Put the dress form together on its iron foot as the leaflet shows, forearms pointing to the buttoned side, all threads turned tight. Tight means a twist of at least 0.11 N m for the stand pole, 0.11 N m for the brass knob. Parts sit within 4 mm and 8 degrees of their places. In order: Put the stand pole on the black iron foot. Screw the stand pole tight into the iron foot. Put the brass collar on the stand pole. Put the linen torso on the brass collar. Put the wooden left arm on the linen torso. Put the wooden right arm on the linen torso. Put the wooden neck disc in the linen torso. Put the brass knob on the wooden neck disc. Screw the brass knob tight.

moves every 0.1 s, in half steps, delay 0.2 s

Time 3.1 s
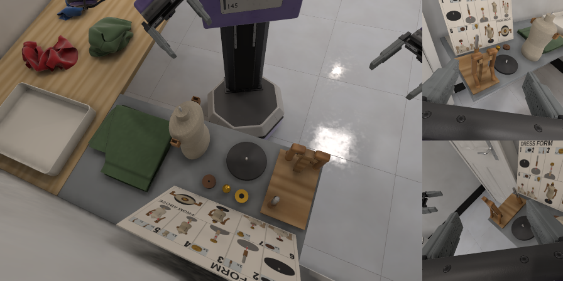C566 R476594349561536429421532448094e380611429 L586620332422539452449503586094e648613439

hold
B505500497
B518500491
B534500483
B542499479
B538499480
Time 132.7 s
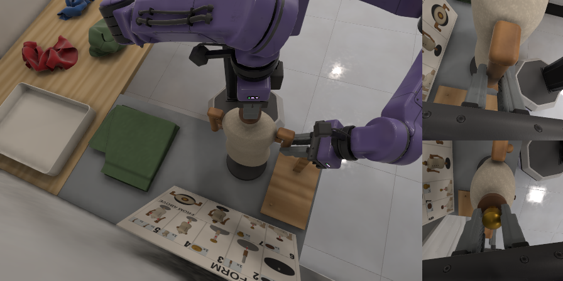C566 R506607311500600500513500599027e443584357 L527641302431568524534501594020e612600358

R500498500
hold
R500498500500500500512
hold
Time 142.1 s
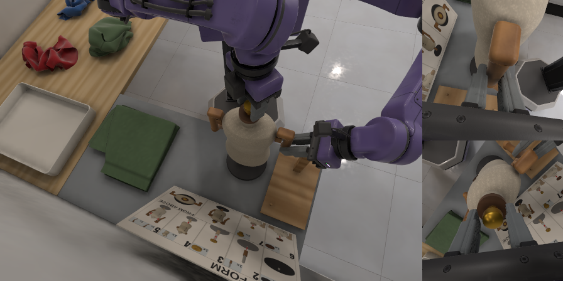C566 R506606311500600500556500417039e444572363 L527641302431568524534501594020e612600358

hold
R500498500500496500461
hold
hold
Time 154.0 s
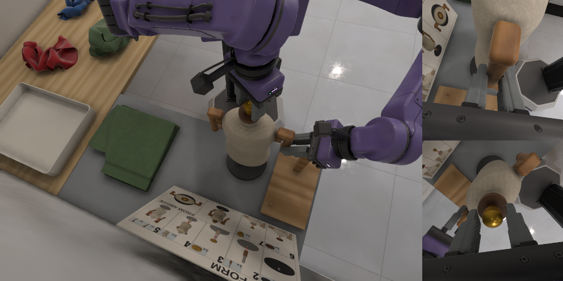C566 R506606311500600500435500576039e443580359 L527641302431568524534501594020e612600358

R501500501500342500500
R500498500500342500500
R500500500500344500500
R500500500500344500500
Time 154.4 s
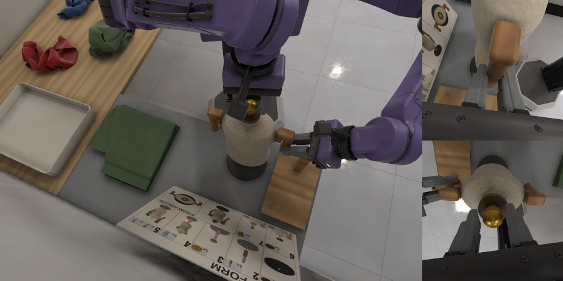C566 R506606311500600500400500503039e443577360 L527641302431568524534501594020e612600358

R499500501500344500500
R499500501500342500500
R499498501500342500500
R500498500500342500500
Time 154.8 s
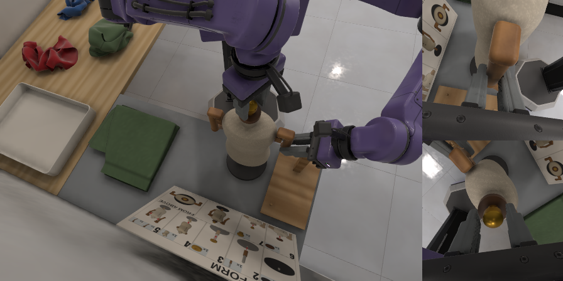C566 R506606311500600500430500429039e444575362 L527641302431568524534501594020e612600358

R500498500501342499500
R500500500501342499500
R500500500500342500500
R500500500500342500500
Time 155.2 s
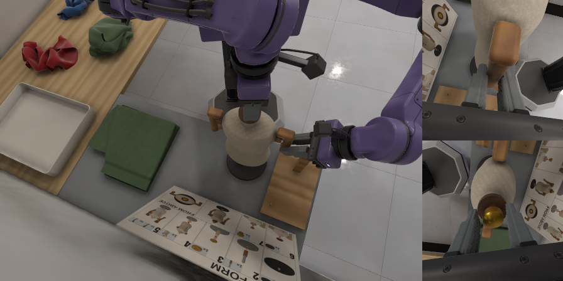C566 R506606311500600500506500400039e444573363 L527641302431568524534501594020e612600358

R500500500500344500500
R500500500500358500500
R500500500500386500500
R500500500500422500500
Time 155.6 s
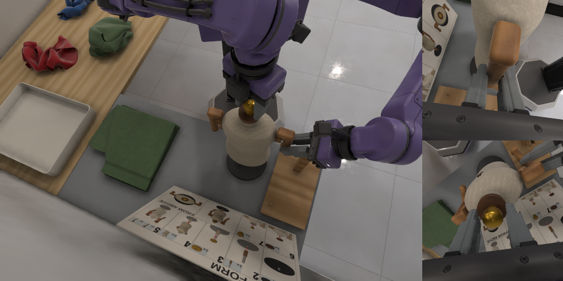C566 R506606311500600500577500437039e444572364 L527641302431568524534501594020e612600358

hold
hold
hold
R499498501500498500461
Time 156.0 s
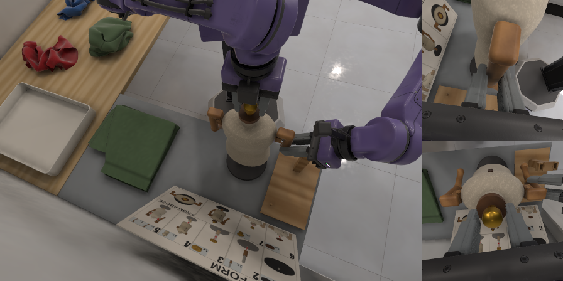C566 R506606311500600500597500474039e444571364 L527641302431568524534501594020e612600358

hold
hold
R500500500
R500500500500522500500e500506494
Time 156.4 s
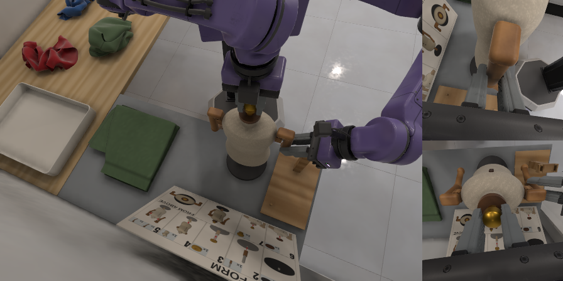C566 R506606311500600500597500475027e444571364 L527641302431568524534501594020e612600358

R500500500500562500500
R500500500500600500500
R500500500500626500500
R500500500500636500500
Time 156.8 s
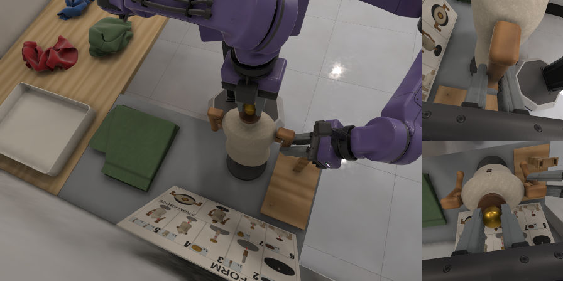C566 R506606311500600500592500461027e444571364 L527641302431568524534501594020e612600358

R500500500500640500500
R500500500500640500500
R499500501500642500500
R499500501500642500500
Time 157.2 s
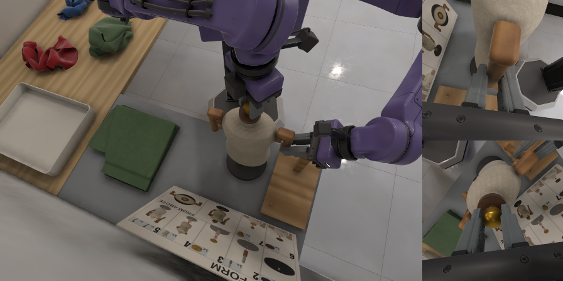C566 R506606311500600500545500410027e444572363 L527641302431568524534501594020e612600358

R499500501500642500500
R500498500500642500500
R500498500500642500500e500514492
R500498500501630499500
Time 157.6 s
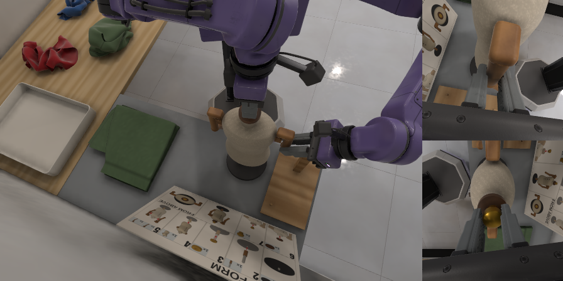C566 R506606311500600500472500404027e443573362 L527641302431568524534501594020e612600358

R500498500500606500500
R500500500500578500500
R500500500500554500500
R500500500500534500500
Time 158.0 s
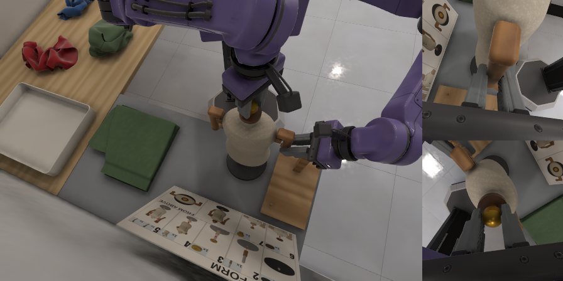C566 R506606311500600500420500440027e443575361 L527641302431568524533500594020e612600358

hold
hold
hold
hold
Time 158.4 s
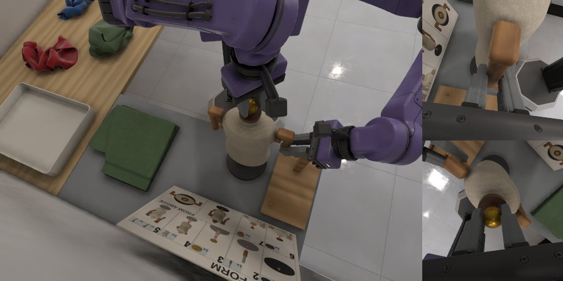C566 R506606311500600501411501455027e443576361 L527641302431568524533500594020e612600358

hold
R499500499499502501515
hold
hold
hold
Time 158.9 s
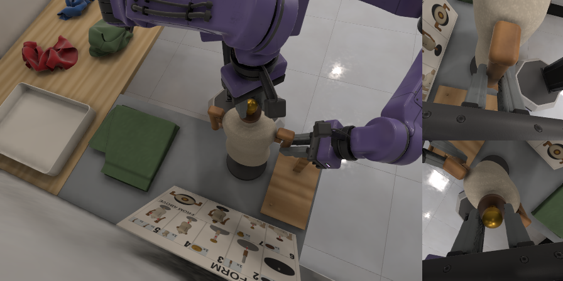C566 R506606311500600500410500456042e443576361 L527641302431568524534501594020e612600358

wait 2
R500478503 L500500500500500500510
R500456503 L503498500
R495438506496500496500 L515486495
R489432512490500493500 L529470492
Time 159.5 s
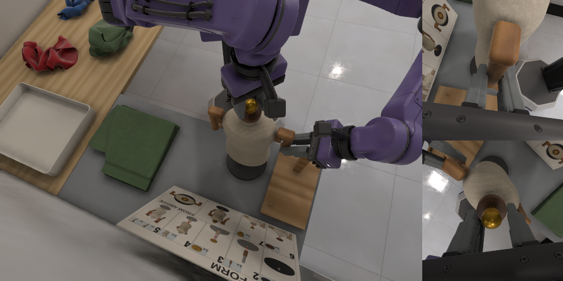C566 R506606311500600500410500457042e443576361 L527641302431568524534501594024e612600358

R471434531480500489500 L542456487500498500500
R452442548471500487500 L548452487500494500500
R434452567463500481500 L547458503500484500500
R425462578457500479500 L540466521500474503505
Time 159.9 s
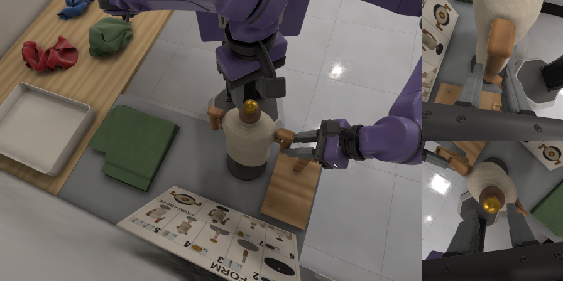C566 R505596312502600496410500457042e442571364 L531638301431568524534501594030e613599359

R421470582454500476500 L534476543500462503500
R421478585453500478500 L532482557502456504503
R421484585453500478500 L528488564502450504500
R419486586454500479500 L523492566502448504500
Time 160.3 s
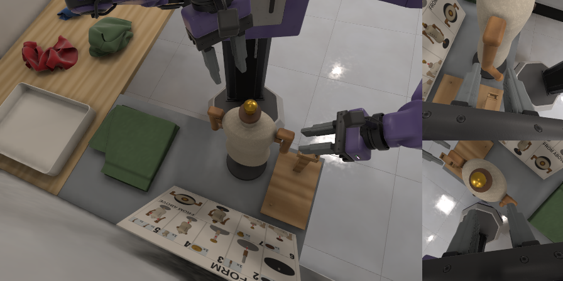C566 R494590322512596475410500457042e420574370 L537632302428568516523501597035e621597365

R421490585457500479500 L519496567500448506500
R425494580461500480500 L518498569499448504500
R437498567470500485500 L516500567502452504500
R452498551478500491500 L515500563502458504503
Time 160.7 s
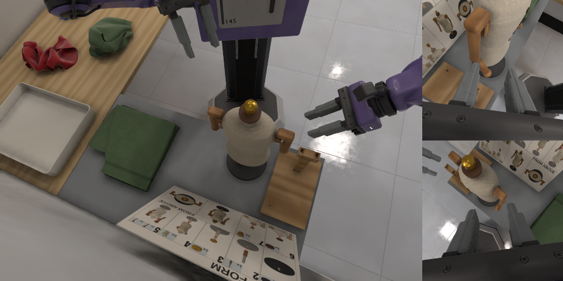C566 R482587335523585452410500456042e400583382 L541631312425566496496501600038e634599380

R471500531488500495500 L513500553502466504500
L511502541500474503500
L507500525
hold
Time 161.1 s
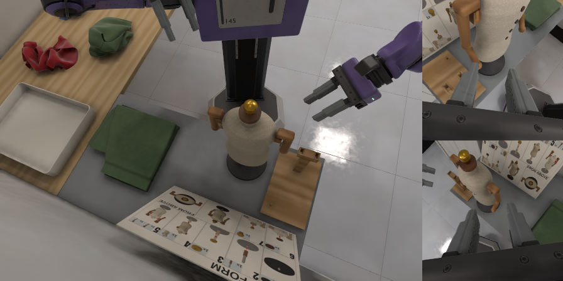C566 R474586344529575440410500456042e389590393 L544631322427565478472501596041e642603394

R499500501
hold
hold
hold
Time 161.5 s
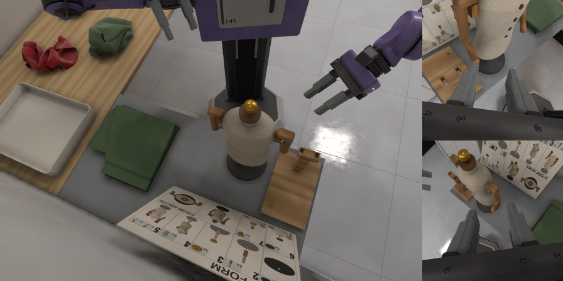C566 R473587345529574440410500456042e388591394 L545631325428564473466501594041e643605398

R500500500
hold
hold
hold
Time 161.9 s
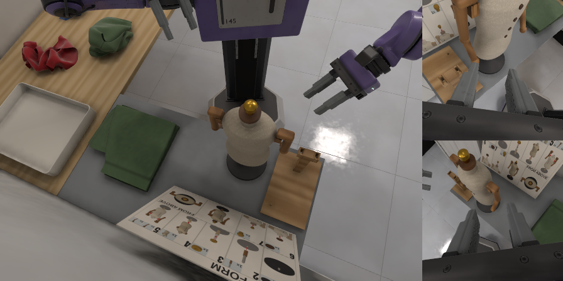C566 R473587345529574440410500456042e388591394 L545631325428564473466501594041e643605398

hold
hold
hold
hold
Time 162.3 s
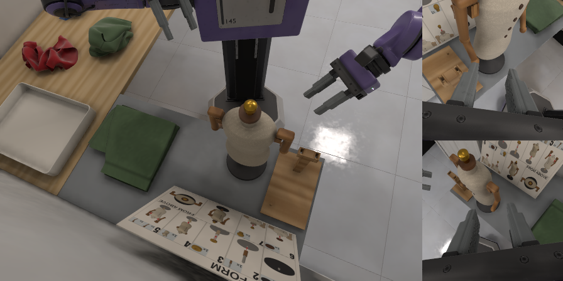C566 R473587345529574440410500456042e388591394 L545631325428564473466501594041e643605398

done
